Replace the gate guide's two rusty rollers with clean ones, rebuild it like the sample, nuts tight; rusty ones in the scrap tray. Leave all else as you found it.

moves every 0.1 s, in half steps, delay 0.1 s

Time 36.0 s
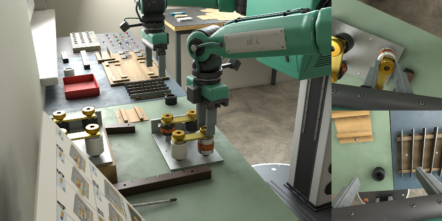C524 R489592542500600500463500593110e481541634 L522601452500600500556500417029e593525397

L501498502499382502500e498494501
L501498502499382502490
L501498502500382500500e495492503
L501498502502382501500
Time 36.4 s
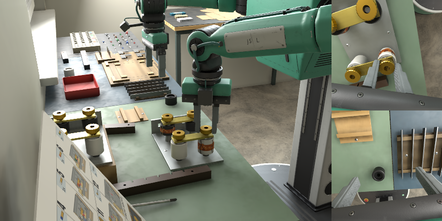C524 R489592542500600500463500593110e481541634 L522601452500600500600500492029e593524397

L501498502501382502500e497494503
L501498502499380502500
L501498502499382502500e498496501
L499498502499380502500e498494501
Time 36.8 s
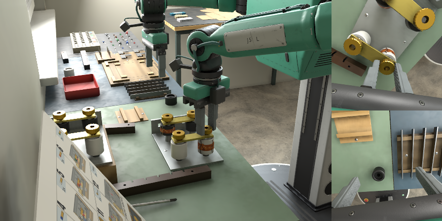C524 R489592542500600500463500593110e481541634 L522601452500600500569500573029e593522398

L499498502499380502500
L499498502499382502500e497490503
L499498502499382502500
L500498500499382502500e497490503
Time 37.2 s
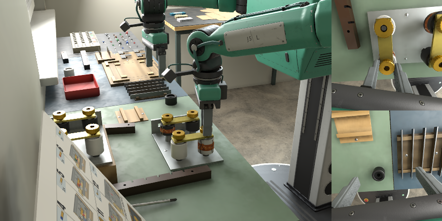C524 R489592542500600500463500593110e481541634 L522601452500600500485500599029e593521398

L500498500499384502500
L500498500499382502500e494490505
L500498500499380502500
L500498500499382502500e497492503
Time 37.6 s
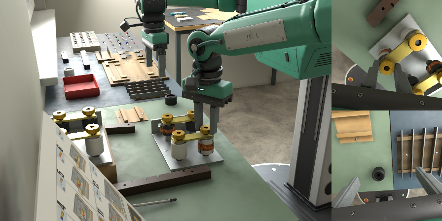C524 R489592542500600500463500593110e481541634 L522601452500600500414500550029e593519399

L500498500499382502500
L500498500499380502500e496488505
L500498500499390502500
L502498501499432502500
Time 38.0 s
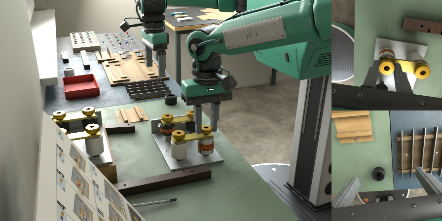C524 R489592542500600500463500593110e481541634 L522601452500600500407500464029e592517400

L502498501499476502500
hold
hold
L502498501498550501511e498500499
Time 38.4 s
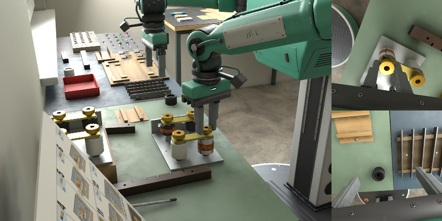C524 R489592542500600500463500593110e481541634 L522601452500600500416500446029e592516400

L502498501498600501500
L502498501500618500500e499510498
L500498500500620500500
L500498500500618500500e496510499
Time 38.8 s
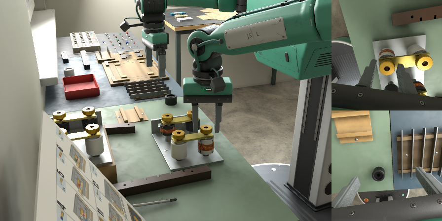C524 R489592542500600500463500593110e481541634 L522601452500600500401500514040e593517399

L502498501498618499500
L501498502498616499500e496508499
L501498502500618500500
L501498502500618500500e496506501
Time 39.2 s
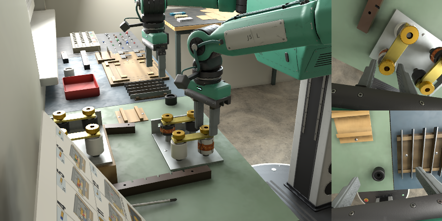C524 R489592542500600500463500593110e481541634 L522601452500600500449500586040e593519399

L502498501498618499500
L502498501498618499500
L502500501501620498500e496510499
L502498501500618500500
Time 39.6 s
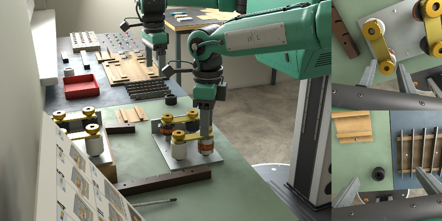C524 R489592542500600500463500593110e481541634 L522601452500600500536500593040e593521398

L501498502498618499500e496506499
L501498502498618499500
L499498502500618500500e496506501
L502498501500618500500
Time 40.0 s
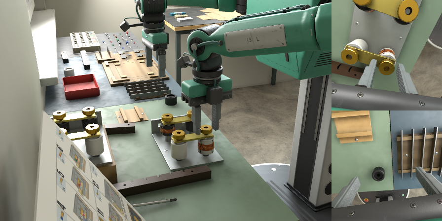C524 R489592542500600500463500593110e481541634 L522601452500600500595500530040e593523398

L502498501498618499500e499508498
L502498501498618499500e496504501
L501500502500618500500
L501498502500618500500e498506499
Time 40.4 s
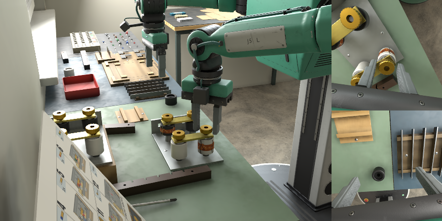C524 R489592542500600500463500593110e481541634 L522601452500600500583500444040e593524397

L502498501500618500500
L502498501500618500500e498504499
L502498501500610500500
L499498502500570500500
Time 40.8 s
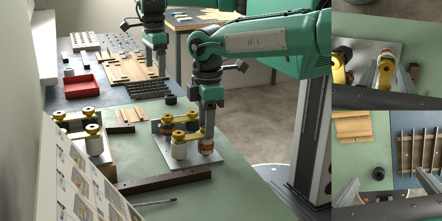C524 R489592542500600500463500593110e481541634 L522601452500600500509500400040e594526397

hold
hold
hold
L502498501500450500481
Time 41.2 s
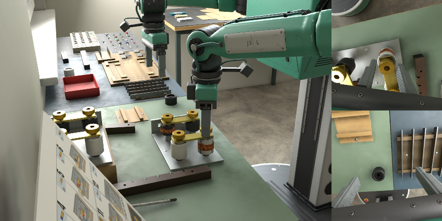C524 R489592542500600500463500593110e481541634 L522601452500600500489500401040e594526397

L502498501499400502500e497492503
L502498501499384502500
L502498501500382500500e495494503
L502498501500380500500
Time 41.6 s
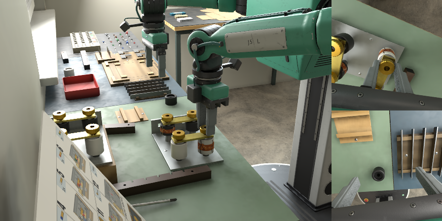C524 R489592542500600500463500593110e481541634 L522601452500600500556500417029e594525397

L501498502500382500500e495492503
L501498502500384500500
L501498502499382502500e498494501
L501498502501382502500
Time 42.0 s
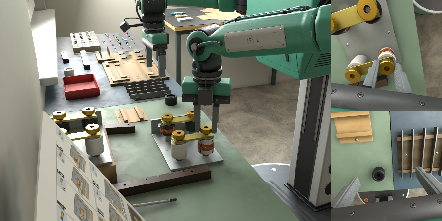C524 R489592542500600500463500593110e481541634 L522601452500600500600500492029e593524397

L501498502501382502500e497492503
L501498502499382502500
L501498502500382500500e498494501
L501498502501382502500
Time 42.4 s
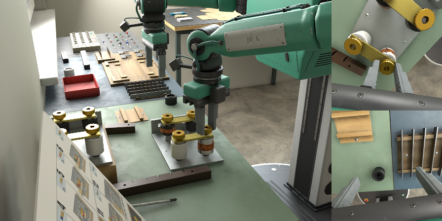C524 R489592542500600500463500593110e481541634 L522601452500600500569500573029e593522398

L501498502499380502500e497490503
L500498500500382500500
L500498500500382500500e498492501
L500498500499382502500
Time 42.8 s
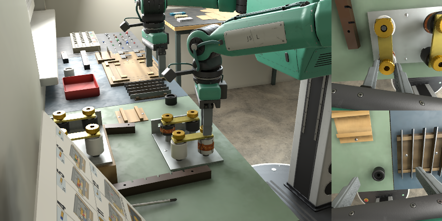C524 R489592542500600500463500593110e481541634 L522601452500600500486500599029e593521398

L500498500499380502500e497490503
L500498500499382502500
L500498500499380502500e496486505
L500498500499382502500
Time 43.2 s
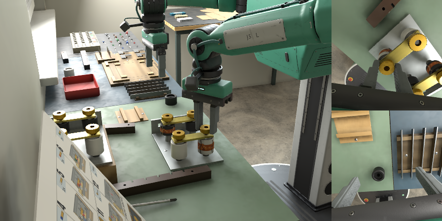C524 R489592542500600500463500593110e481541634 L522601452500600500414500551029e593519399

L502498501499382502500
L502498501499382502500e499490502
L502498501499390502500
L502498501499432502500
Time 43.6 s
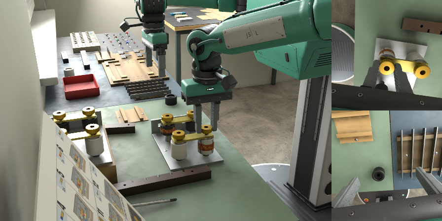C524 R489592542500600500463500593110e481541634 L522601452501600500407500464029e592516400

L502498501499476502500
hold
hold
L502498501499550502511e498500501
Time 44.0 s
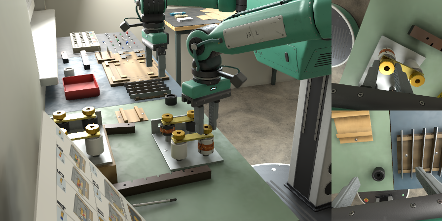C524 R489592542500600500463500593110e481541634 L522601452500600500416500446029e592516400

L502498501499600502500
L502498501498618499500
L502498501498618499500e496510499
L500498500500618500500
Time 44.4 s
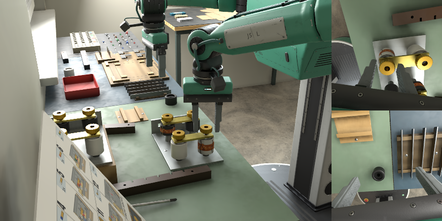C524 R489592542500600500463500593110e481541634 L522601452500600500401500514040e593518399

L500498500500618500500e499510498
L502498501498618499500
L501498502498618499500e496506499
L501498502501618498500
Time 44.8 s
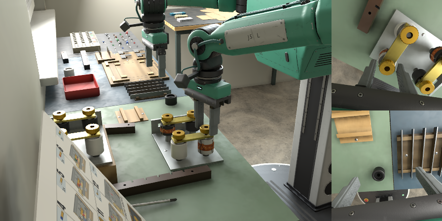C524 R489592542500600500463500593110e481541634 L522601452500600499449500586040e593520399

L501498502501618498500e496508499
L502500501500618500500
L502498501500618500500e498506499
L502498501498618499500
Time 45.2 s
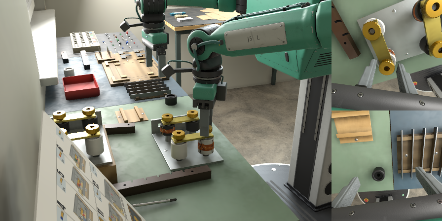C524 R489592542500600500463500593110e481541634 L522601452500600500536500593040e593521398

L501498502498618499500e496506499
L501498502500618500500
L500498500500620500500e498506499
L500498500500618500500
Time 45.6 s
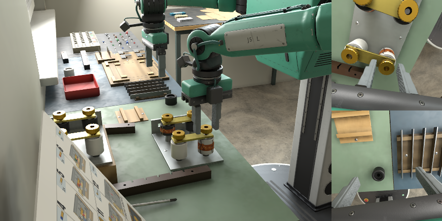C524 R489592542500600500463500593110e481541634 L522601452500600500595500530040e593523398

L501498502498618499500e496506499
L501498502498618499500
L502498501500618500500e498506499
L502500501500618500500
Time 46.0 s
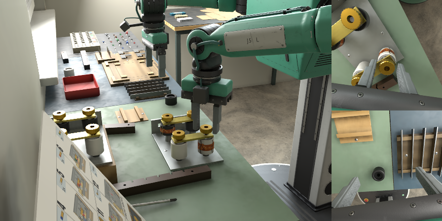C524 R489592542500600500463500593110e481541634 L522601452500600500583500444040e593524397

L501498502500618500500e498506499
L501498502500618500500
L502498501500608500500e498506499
L502498501500568500500
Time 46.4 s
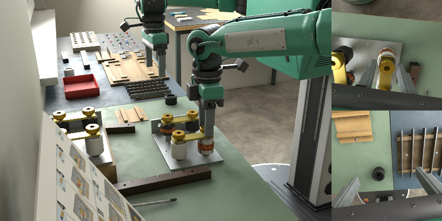C524 R489592542500600500463500593110e481541634 L522601452500600500509500400040e594526397

hold
hold
hold
L502498501500450500481
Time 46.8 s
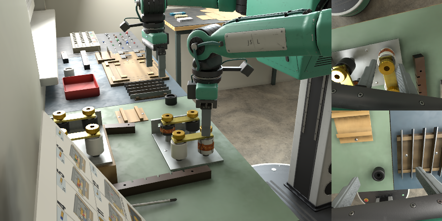C524 R489592542500600500463500593110e481541634 L522601452500600500489500401040e594526397

L502498501500400500500e495496503
L501498502500382500500
L502498501499384502500e497490503
L502498501499382502500
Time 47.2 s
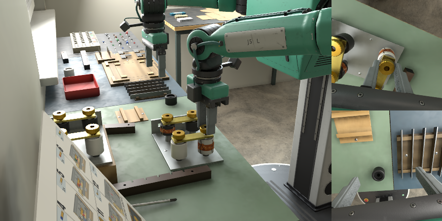C524 R489592542500600500463500593110e481541634 L522601452500600500556500417029e594526397

L502498501500380500500e494490505
L502498501500382500500
L502498501500384500500
L502498501501384502500e497494503
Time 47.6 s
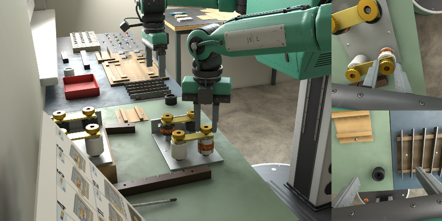C524 R489592542500600500463500593110e481541634 L522601452500600500600500492029e593524398

L502498501499380502500
L502498501500382500500e495494503
L502498501499382502500
L502498501499382502500e494492505
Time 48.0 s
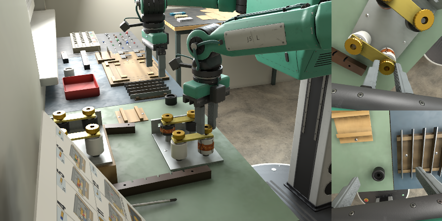C524 R489592542500600500463500593110e481541634 L522601452500600500568500573029e593522398

L502498501500382500500
L502498501500382500500e497490503
L502498501499382502500
L502498501499382502500e497492503
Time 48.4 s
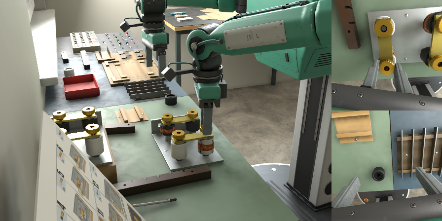C524 R489592542500600500463500593110e481541634 L522600452500600500486500599029e593520398

L502498501499382502500
L502498501499382502500e494490505
L502498501501382502500
L502498501501382502500e496490505
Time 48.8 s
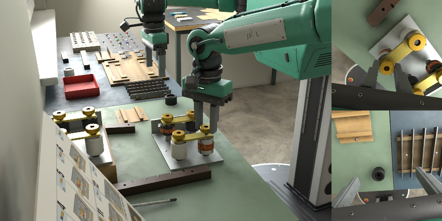C524 R489592542500600500463500593110e481541634 L522600452500600500408500540029e593518399

L502498501502382501500
L502498501499380502500e494490505
L502498501499390502500
L502498501499432502500
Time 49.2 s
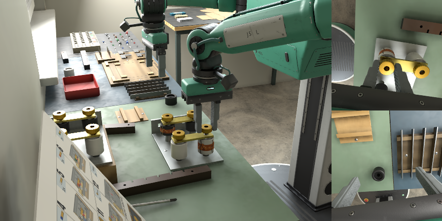C524 R489592542500600500463500593110e481541634 L522600452500600500406500465029e593516400

hold
hold
L502498501500500500500
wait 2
L502498501500550500511e498500501
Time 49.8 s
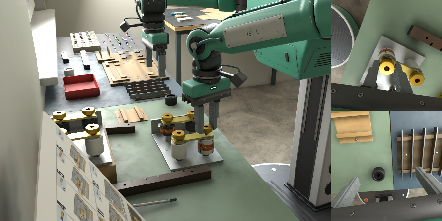C524 R489592542500600500463500593110e481541634 L522600452500600500415500447029e593516400

L502498501500598500500
L502498501500614500500e499510498
L502498501500616500500
L499498502500616500500e496510499
